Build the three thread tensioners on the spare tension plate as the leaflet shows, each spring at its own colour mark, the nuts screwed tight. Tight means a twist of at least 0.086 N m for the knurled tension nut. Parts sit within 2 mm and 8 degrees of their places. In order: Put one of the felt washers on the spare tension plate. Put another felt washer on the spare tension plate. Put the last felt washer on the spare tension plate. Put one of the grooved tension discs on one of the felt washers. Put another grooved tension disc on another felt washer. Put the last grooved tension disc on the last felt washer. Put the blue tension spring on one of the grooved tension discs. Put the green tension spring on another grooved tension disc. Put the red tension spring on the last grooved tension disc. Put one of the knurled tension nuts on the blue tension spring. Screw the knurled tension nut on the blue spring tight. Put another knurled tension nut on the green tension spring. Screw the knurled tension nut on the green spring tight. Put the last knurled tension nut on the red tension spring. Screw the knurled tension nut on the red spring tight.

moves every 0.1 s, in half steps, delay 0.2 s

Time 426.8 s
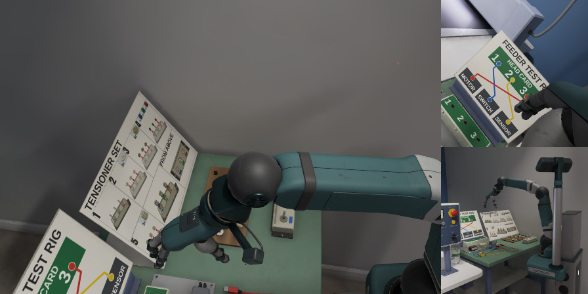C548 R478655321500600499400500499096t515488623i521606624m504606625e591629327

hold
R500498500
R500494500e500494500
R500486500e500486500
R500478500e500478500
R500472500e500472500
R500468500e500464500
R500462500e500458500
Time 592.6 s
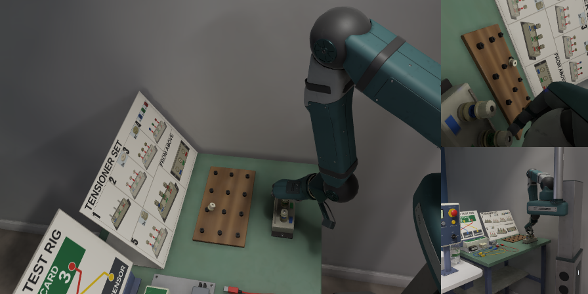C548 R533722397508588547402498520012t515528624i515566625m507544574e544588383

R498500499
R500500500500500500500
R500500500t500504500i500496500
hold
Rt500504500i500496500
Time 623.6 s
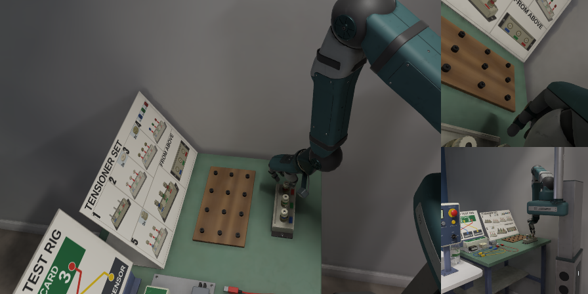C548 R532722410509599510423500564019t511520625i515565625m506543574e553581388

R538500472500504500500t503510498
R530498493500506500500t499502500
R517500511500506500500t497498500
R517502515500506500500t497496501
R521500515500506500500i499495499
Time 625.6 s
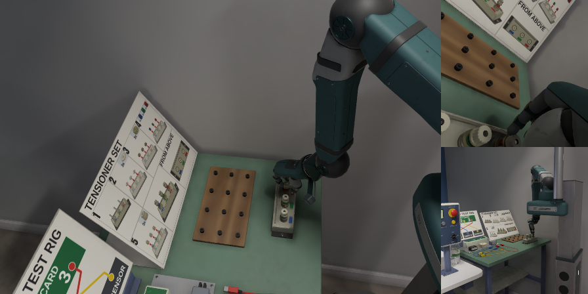C548 R536722405509599510423500564009t518532623i516568626m506543574e553581388

R521500515500506500500i499495499
R526500511500508500500i499494499
R520500505i500493499
R511500502i500495499
Ri500499500
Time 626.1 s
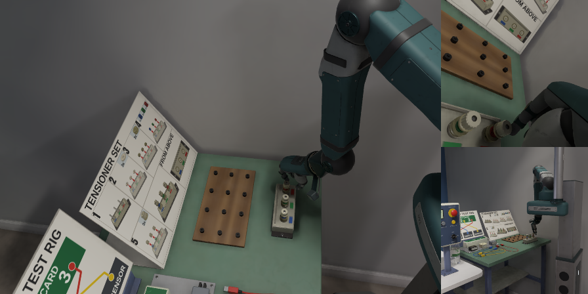C548 R540722409509599510427500568012t515528625i515566626m506543574e556581390

Ri500502500
hold
R486500510
R463500529500498500500
R459500529500496500500
R472500506500494500500
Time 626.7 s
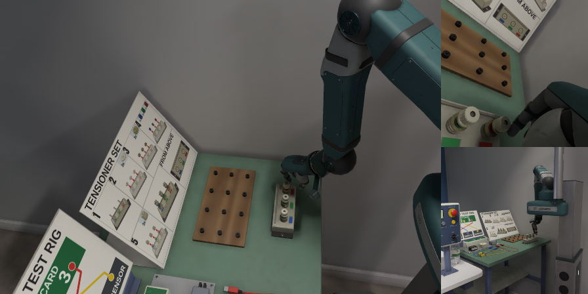C548 R540722409509599510427500568011t515528625i515565625m506543574e556581391

R485500486500494500500
R486498482500494500500t502501500
R482500484500494500500t505502500
R478500486500494500500t508504500
R491500480t510507499
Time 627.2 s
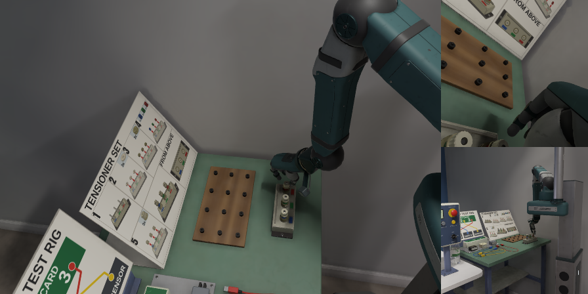C548 R534722411509599510424500565014t509525625i515565625m506543574e554581389

R518498471t512510499
R534500476500504500500t508510498
R528500496499506502500t500502500
R519500512499506502500t497498500
R516500517500506500500t496497501
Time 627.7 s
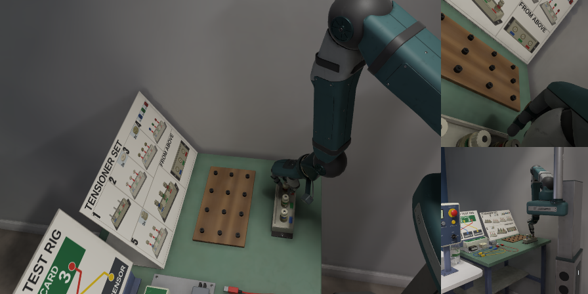C548 R535722405509599511423500563009t519530624i515565625m506543574e553581387

R519500514500506500500i500496499
R524500510500506500500
R516500508504498498500i500495500
R501502506511484493500i500495500
R489502503518474490500i500499500
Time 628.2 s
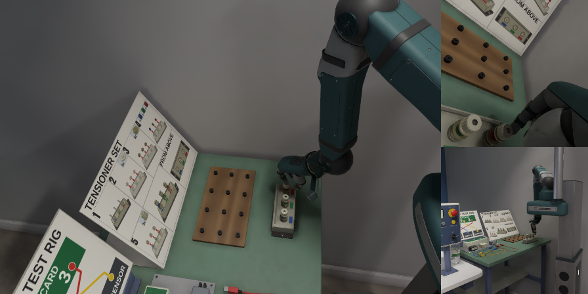C548 R539722409509599510426500568013t516528625i515568625m506543574e556581390

R486500500521468489500i500501500
R485500498522468488500i500502500
R487502494523470489500
R488502493522470490500
R489502491523470489500
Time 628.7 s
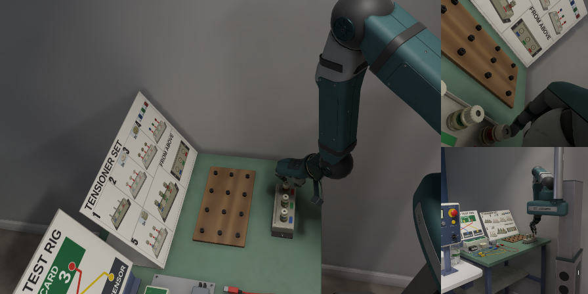C548 R538722410513595527413498550012t515527625i515565626m506543574e554583389

R492502490523472489500
R495502490523472489500
R496502491518478490500
hold
hold
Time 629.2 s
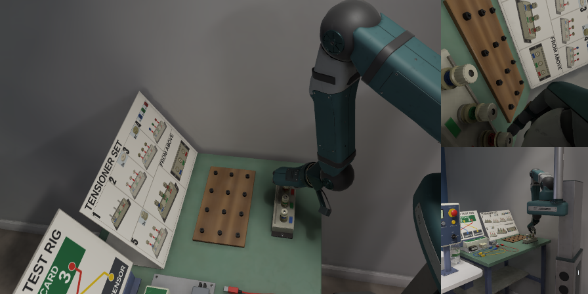C548 R535722409512586550403499525012t515527625i515566625m506543574e549588388

hold
Rt500506500i500495500
hold
Rt499506500i500494500
Rt500501500i501494500
Rt500505498i501495498
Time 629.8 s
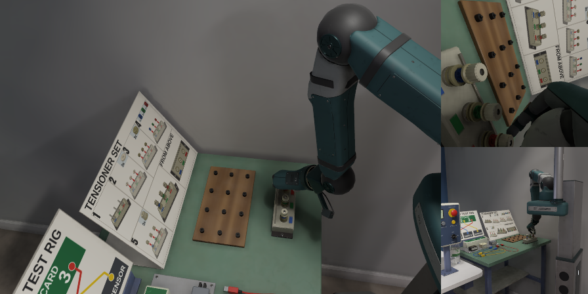C548 R535722408511584554402500520007t515531625i515562626m506543574e549589388

Rt501513496i502489496m500500498
Rt502520493i503483493m500500497
Rt502521493i503482493m500500497
R500498500494504501500i503481493m500500497
R499498502485514505500m500500497
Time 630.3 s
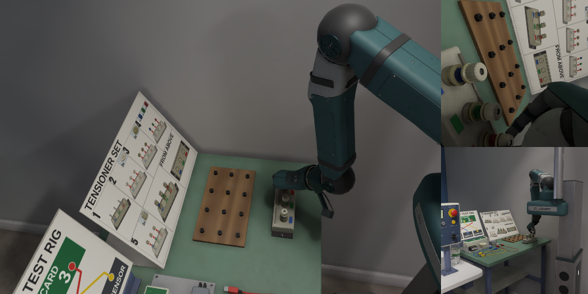C548 R535722408511584553402500520003t516533624i516560625m506543572e549589388

R498496503480520506500m500500497
R500496504477524507500m500500497
R500498504477524507500
R500498504478526510500m500500497
R500496504479526511500
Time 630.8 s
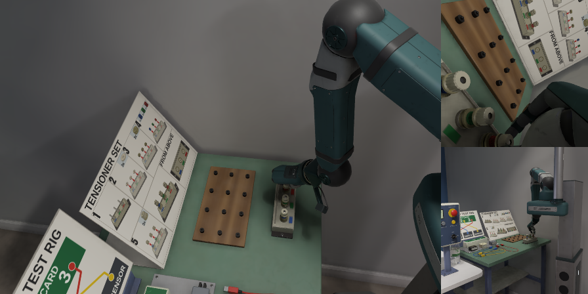C548 R535722408514591538406500535003t515533625i516559625m506544568e550585388

R501498506482526510500t504521493m500500497
R501498506482526510500
R501498506481528512500
R501498506483528513500t507521492m500501499
R504498505485528512500
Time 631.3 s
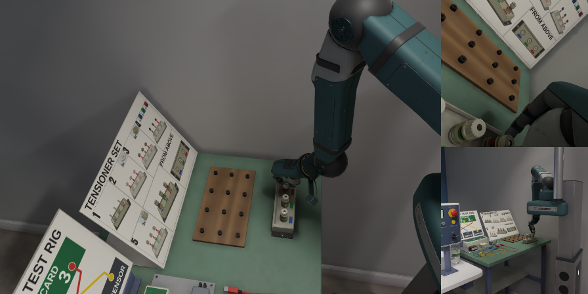C548 R535722409512598518417500556003t512533625i516558625m506544564e553582388

R504498505487528513500
R504498505486528515500
R504498505486530515500
R504498505488530516500t509521492i502484493
R505500503488528516500
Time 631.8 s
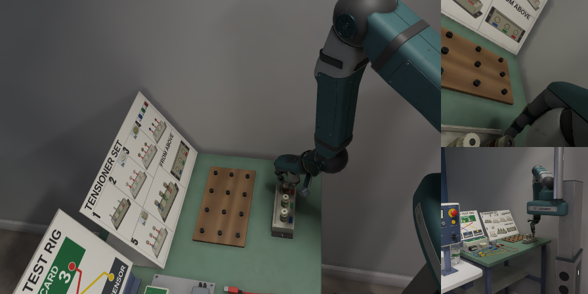C548 R535722409503600503434500575004t512533624i517558625m506545563e554581389

R505500503491528515500
R505498503489528517500
R505500503491528518500t511522493i503484494
R505500503491528518500
R505500503493528519500
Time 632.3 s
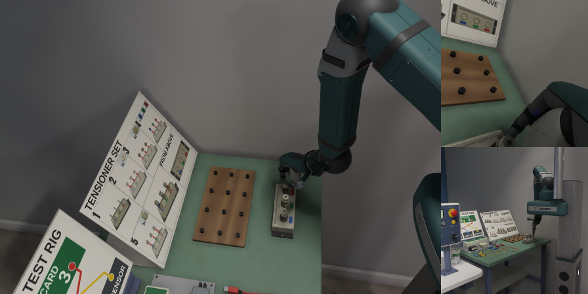C548 R535722409488599494455500589004t511532624i516558625m506545563e556582391

R503500502493528522500
R504500500495528523500
R505500503495526523500t512522492
R505502503495526523500
R504502500497526524500t514522492
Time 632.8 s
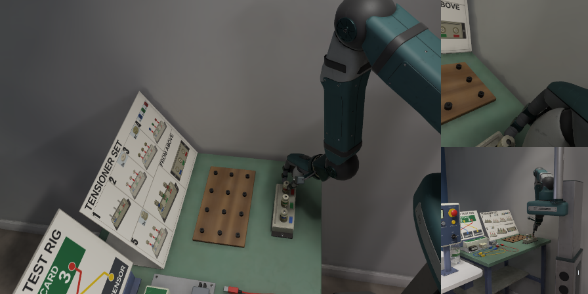C548 R536722409468594493479500598004t511533624i517559625m506545563e556586393

R504502500499524525500
R503502502499518521500
R502500504500510512500
hold
hold
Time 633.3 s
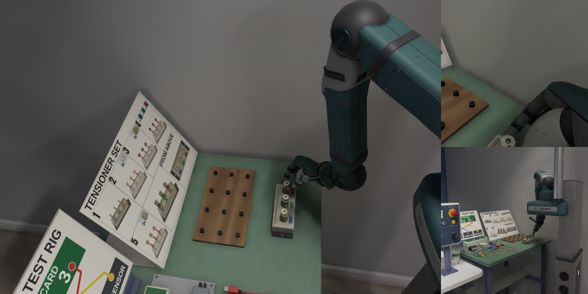C548 R536722409450586498497500600004t511533624i517560626m506545563e556592395

hold
Rt507511497i500491497
Rt499500500i500499500
Rt500498500i500502500
Rt501496500i500504500
Rt503495500i499506500m500500502
Rt505496500m500499505
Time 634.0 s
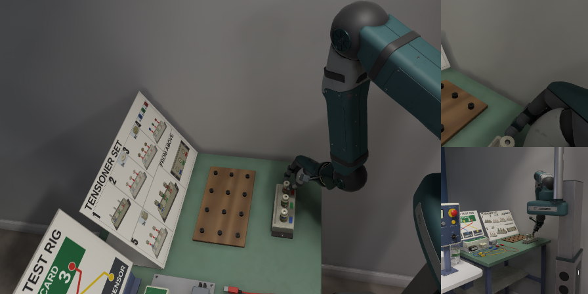C548 R536722409449586499498500600006t509531624i517561626m506545563e556592395

Rt505497500m500500506
Rt503500500
R501498498t501499500i499501500m500501504
R501496498m500500502
R500488500m500500502
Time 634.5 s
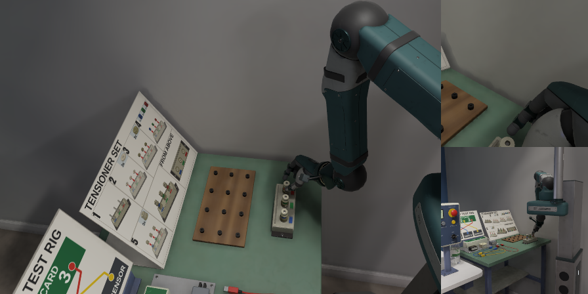C548 R536722409449586499498500600014t515526624i516567626m507544569e556592395

R500482500m500500502
R500468500502496497500t500489500i500511499
R498452499504492493500t500483500i500518499m500500502
R497444501509486489500t500485500i500515500
R497448498513478482500i500508500m500499501
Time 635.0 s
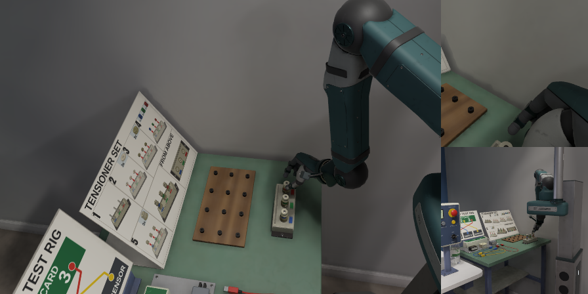C548 R536718409450587499497499600019t515523624i515570626m507544572e557588394

R497456498517474480500
R494464499517472480500
R494470499515472479500
R494474499518472478500
R497476498518472478500
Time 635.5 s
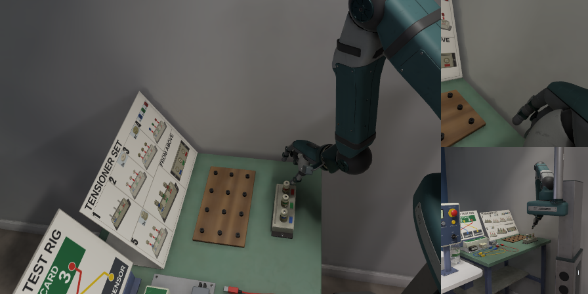C548 R536706409463593502478489597041t515508624i515585625m507544574e560574389

R495478497517472480500
R495480497517474480500
R495482497517472480500
R497484498517474480500
R497486498516474482500
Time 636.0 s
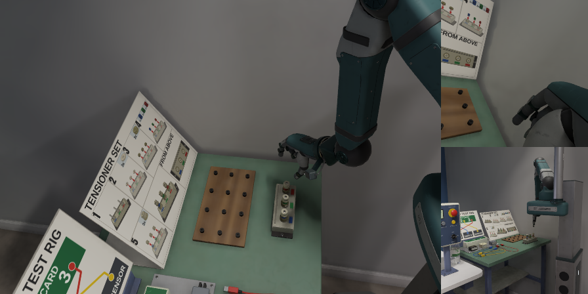C548 R535700409480597510452481586041t515508624i515585625m507543574e561567384

R498488496513478482500
R497492498510482487500
R498494499507490493500
hold
hold
